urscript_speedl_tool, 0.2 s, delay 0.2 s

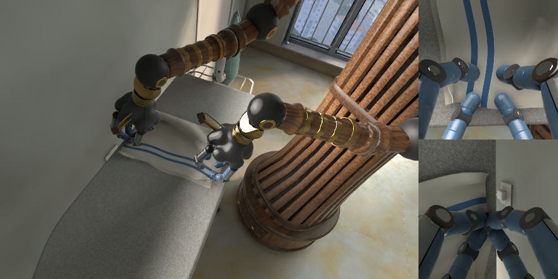R -206 613 490, -35 93 2, -37 -16 91, 10, tips 0 -16 178, 13 0 177, 0 14 178, -14 -1 177. L 64 609 391, -34 94 9, -30 -19 94, 36, tips 0 28 179, 28 0 179, 0 -28 179, -27 -2 179. Camera 1515, 8 78 63, 100 -10 0

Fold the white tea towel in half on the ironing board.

speedl(in_tool([0.014, 0.002, 0.005, 0.00, 0.00, 0.00]), a=5) # right
rq_move(232) # right
set_thumb([0.000, -0.020, 0.005]) # right
set_index([0.017, 0.000, 0.003]) # right
set_middle([0.000, 0.012, 0.004]) # right
set_ring([-0.016, -0.005, 0.000]) # right
speedl(in_tool([0.013, -0.001, 0.001, 0.00, 0.00, 0.00]), a=5) # left
rq_move(204) # left
set_thumb([0.000, 0.012, 0.001]) # left
set_index([0.011, 0.000, 0.000]) # left
set_middle([0.000, -0.009, -0.001]) # left
set_ring([-0.018, 0.005, 0.000]) # left
